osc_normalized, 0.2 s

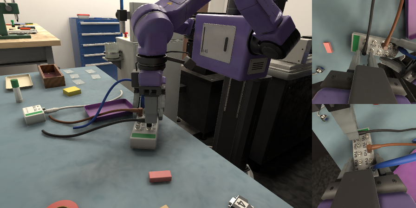R 560 217 832, 40 66 -64, 86 -52 0, 65. L 588 294 872, -2 1 -100, -51 -86 0, 26. Camera 799 707 1115, -43 -80 -41, -89 46 3

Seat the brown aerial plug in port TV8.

[0.000, 0.000, 0.000, 0.000, 0.000, 0.000, -0.16, -0.002, 0.000, 0.033, 0.000, 0.000, 0.000, 0.44]
